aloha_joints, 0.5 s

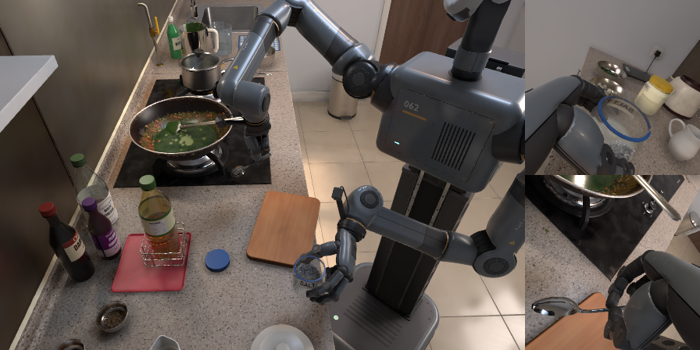R joints 23 121 -35 121 -70 85 -33, 347 -362 173, 14 35 -93, -63 -69 -36, 0, tips 16 38 107, 24 49 108, 6 45 64, -14 43 57. L joints 11 5 -56 106 -52 -82 140, 529 -40 139, 78 -43 -47, -48 -88 0, 61, tips 15 -6 123, 27 -82 125, 6 -85 125, -14 -43 56. Torso joints 737. Camera 921 205 835, -54 -52 -66, -69 73 -1
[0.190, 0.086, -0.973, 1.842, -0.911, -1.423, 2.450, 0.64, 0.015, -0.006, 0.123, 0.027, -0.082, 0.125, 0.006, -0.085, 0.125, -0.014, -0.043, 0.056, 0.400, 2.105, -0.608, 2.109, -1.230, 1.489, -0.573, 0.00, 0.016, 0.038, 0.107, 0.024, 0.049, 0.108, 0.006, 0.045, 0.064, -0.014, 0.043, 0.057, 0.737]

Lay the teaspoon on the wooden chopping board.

[0.190, 0.086, -0.973, 1.843, -0.910, -1.423, 2.449, 0.48, 0.019, -0.046, 0.116, 0.025, -0.061, 0.121, 0.006, -0.064, 0.120, -0.013, -0.043, 0.056, 0.352, 1.739, -0.633, 2.179, -1.458, 1.363, -0.450, 0.00, 0.018, 0.044, 0.104, 0.023, 0.044, 0.105, 0.006, 0.045, 0.064, -0.013, 0.043, 0.057, 0.737]
